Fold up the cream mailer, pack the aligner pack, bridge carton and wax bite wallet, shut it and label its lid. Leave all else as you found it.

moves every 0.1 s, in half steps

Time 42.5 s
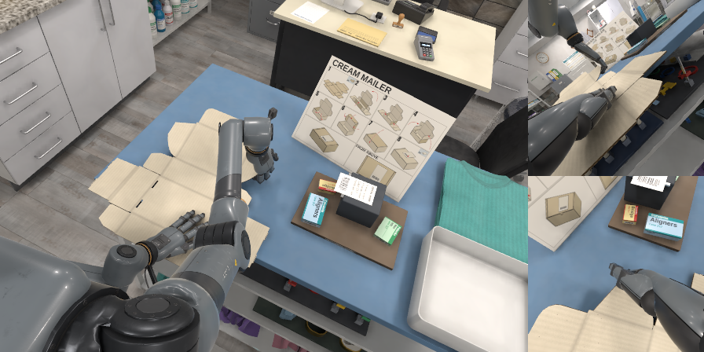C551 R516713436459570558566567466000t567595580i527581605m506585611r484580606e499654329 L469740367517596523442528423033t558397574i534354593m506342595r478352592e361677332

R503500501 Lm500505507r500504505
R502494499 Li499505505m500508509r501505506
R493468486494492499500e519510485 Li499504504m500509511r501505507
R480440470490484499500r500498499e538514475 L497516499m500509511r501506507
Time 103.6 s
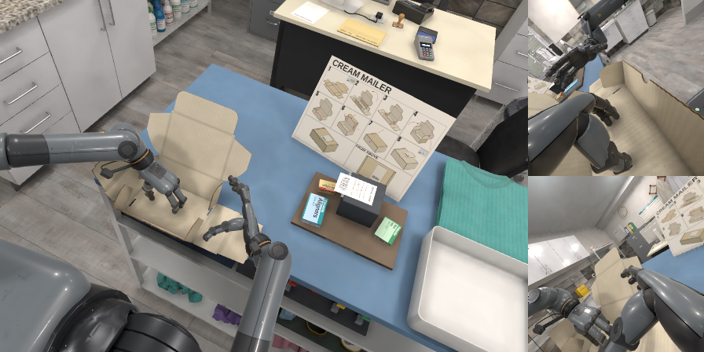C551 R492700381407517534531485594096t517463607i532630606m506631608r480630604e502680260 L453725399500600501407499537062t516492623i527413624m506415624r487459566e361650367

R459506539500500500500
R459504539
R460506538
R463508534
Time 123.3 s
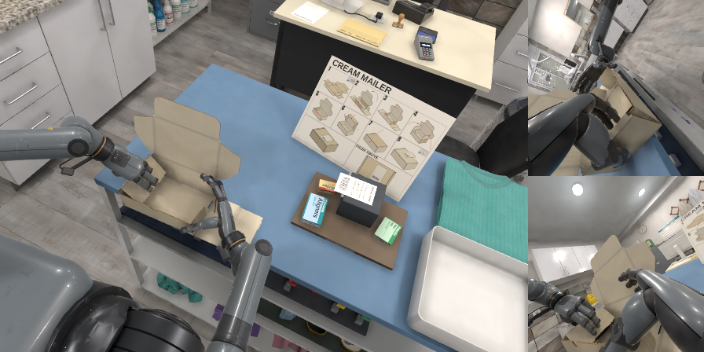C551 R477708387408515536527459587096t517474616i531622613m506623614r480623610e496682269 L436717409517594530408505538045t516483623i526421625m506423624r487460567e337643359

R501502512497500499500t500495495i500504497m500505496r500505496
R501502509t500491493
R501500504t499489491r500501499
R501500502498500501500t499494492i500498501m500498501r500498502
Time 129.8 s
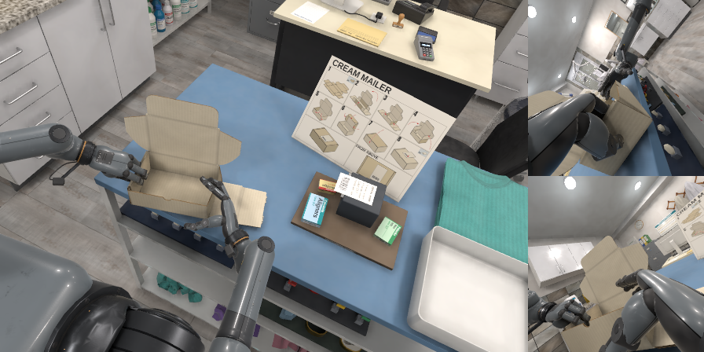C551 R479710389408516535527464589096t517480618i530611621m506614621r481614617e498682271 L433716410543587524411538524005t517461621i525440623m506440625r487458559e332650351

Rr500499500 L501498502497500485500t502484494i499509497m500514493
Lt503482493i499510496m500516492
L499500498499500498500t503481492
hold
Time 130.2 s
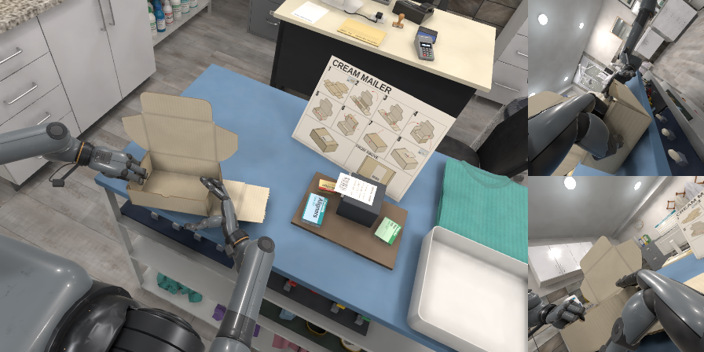C551 R479710389408516535527464589096t517480618i530611621m506614621r481613617e498682271 L433716410547585523412542523004t517461621i525440623m506440625r487458559e333652349

Lt503479491i499511496m500517491r500499499
R500500500
Lt503478490i499512496
Lt504477489i499512495m500518490r500500499
Ri501505497r500501500
R500490500498500501500t500494498i501510494m500506496r499506496 L500498500t504475489i499513495m500519490
R500478500497500502500t500490496i501507495m500509494r499508494
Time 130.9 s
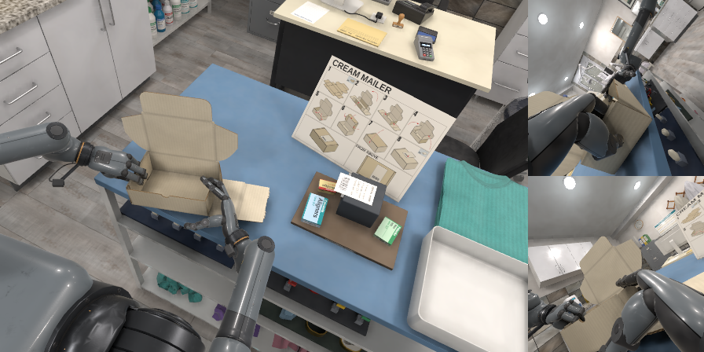C551 R479709389408516535528464589096t517479618i530613621m506615620r481615616e498682271 L433716410547585523412542523004t517460621i525440623m506441625r486458557e333652349

R501474497496502501500i501506495r499507495 L505500497502502503500t504475488i499514494m500519489
R502474496496502501500i501505495 L511500491504504509500e500482519
R500476493497500502500i501506495m500501499 L512500490504506514500
R502482489497502502500i500504497 L514500488504506514500
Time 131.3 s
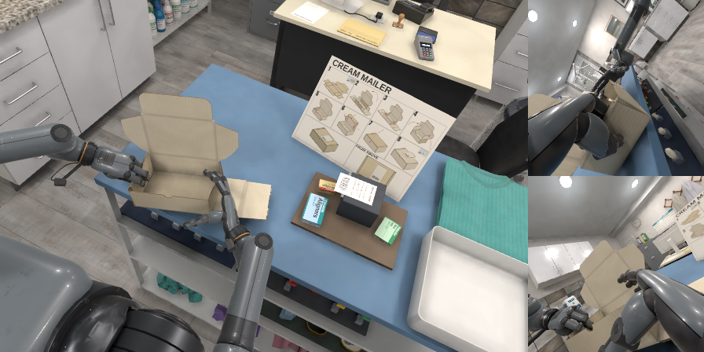C551 R479703388408516535529468590096t517472615i531620615m506623615r480622612e500681267 L434717409542588523411536527003t518460622i525440623m506441624r486458557e333649352

R505488485496502501500t500499499 L514500488504506514500
R506492480496500501500i500500499 L514498488506506513500
R505496475497502502500 L512500490506506513500
R506496472497502502500 L512500490504506514500
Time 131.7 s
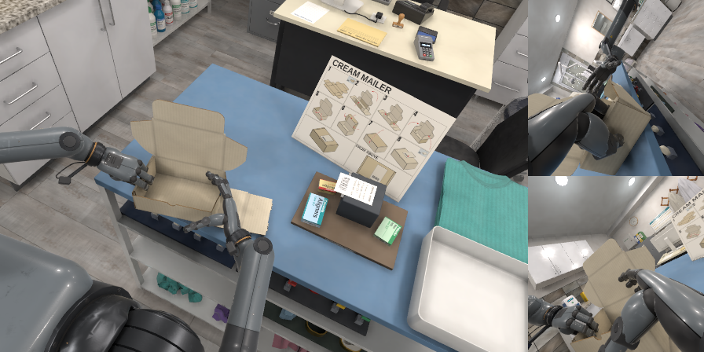C551 R481702384408517536530471591096t517471614i531621614m506623615r480622612e501680261 L437717407534591525409525532003t518460622i525440623m506442624r486458557e334646356

R506498472497500502500 L514500488504506514500
R506498472496500501500e510492472 L514500488507504514500
R507498474494502502500e511492469 L514500488507504514500
R506498472e506492472 L514498488506506513500e512488518
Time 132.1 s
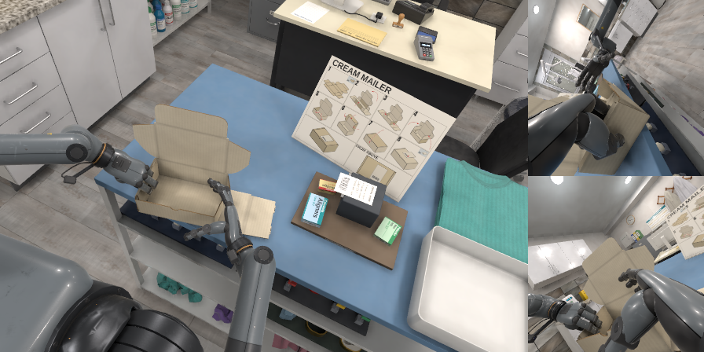C551 R482701378408517536531475592096t517471614i531621613m506623615r480622612e502679255 L440717405524593528408513537003t518461622i525440623m506443623r486458557e336643359

R504498481498500501500e501496483 L512500490504506514500
Re498498494 L512500490504506514500
L510502493503504508500t502474488i499515494m500515492r500500499
hold
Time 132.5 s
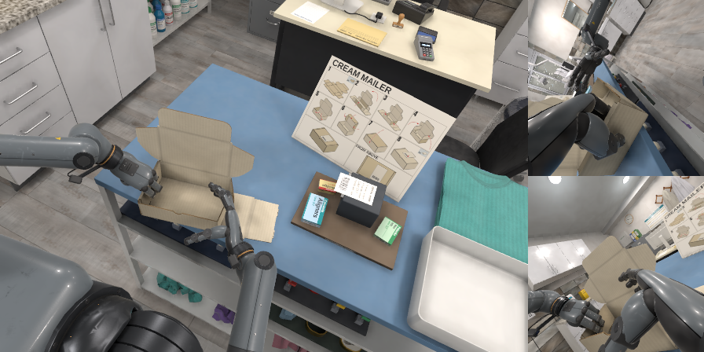C551 R482701375408517536532476592096t517471614i531621613m506623615r480622612e502678252 L442717403517594530409504541003t519461622i525440623m506444623r486458557e339642362

hold
L499498498
hold
L500500500501500502500
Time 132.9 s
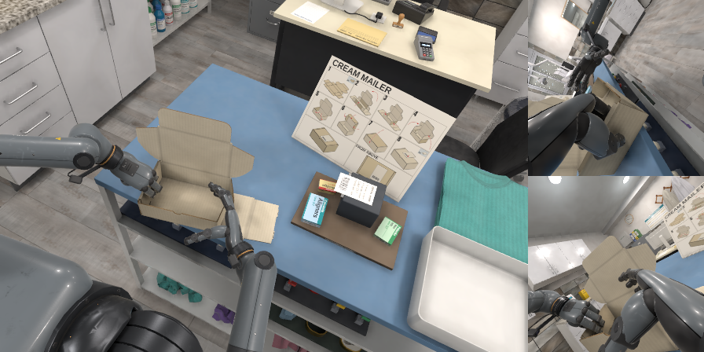C551 R482701375408517536532476592096t517471614i531621613m506623615r480622612e502678252 L442717403517594530409504541003t519461622i525440623m506444623r486458556e339642362

L500500500
R501498497 Lt501474487
R499496496
hold
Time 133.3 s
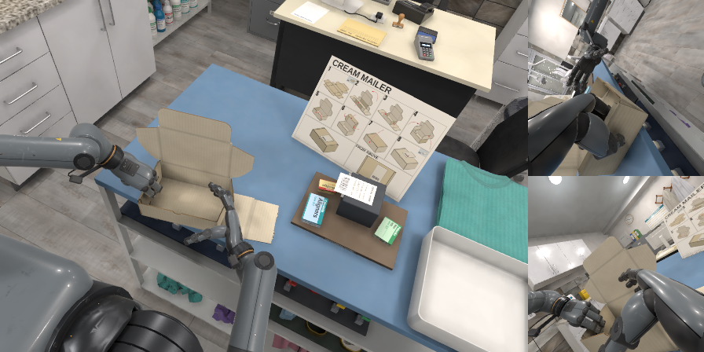C551 R482700375408517536532476592096t517471614i531621613m506623615r480622612e502678252 L442717403517594530409503541003t519461622i525441623m506444623r486458556e339642362

hold
hold
R504506517
R507514532
R505520533
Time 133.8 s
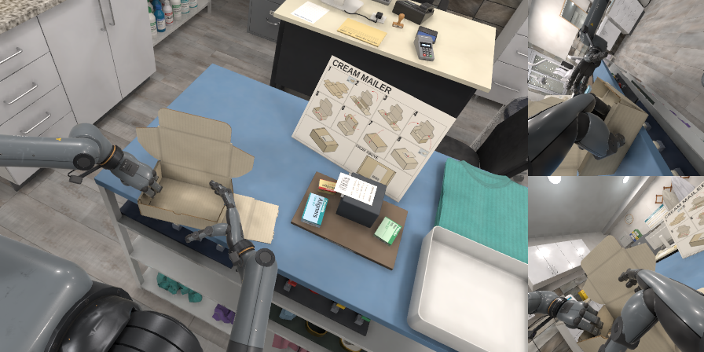C551 R483702378408517536532476592096t517471614i531621613m506623615r480622612e502679256 L442717403517594530409503541003t519461622i525441623m506444623r486458556e339642362

R504526524 Lt500474487
R503534512
R499536503
R495524489 L499500498
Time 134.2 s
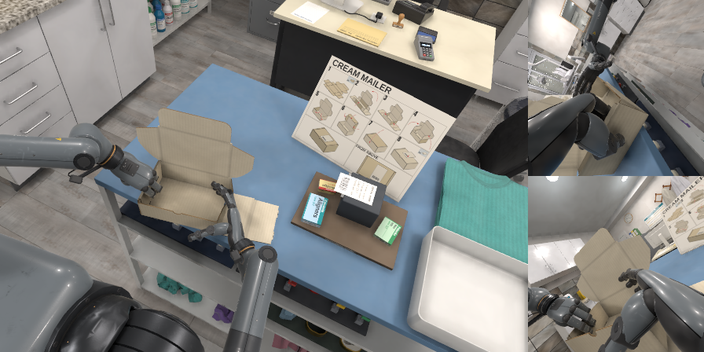C551 R484708382408517536532476592096t517471614i531621613m506623615r480622612e501680261 L442717403517594530409503540003t518461622i525441623m506444623r486458556e339642362

R492508477 L496500498
R490502471 L493498497
R487500470 L495498496
R487498470 L495500496
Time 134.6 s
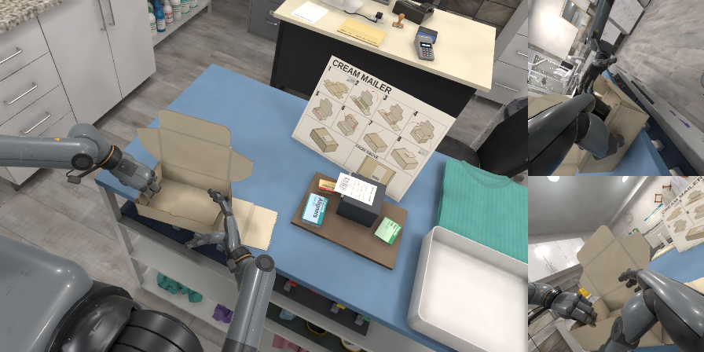C551 R481710376408517536532476592096t517471614i531621613m506623615r480622611e499680256 L441717402517594530409503541003t518462622i525441623m506444623r486458556e339642362

R490500471 L493500497
R490500471 L494500499
R488500472 L496500498
R488500472e495494474 L495500496
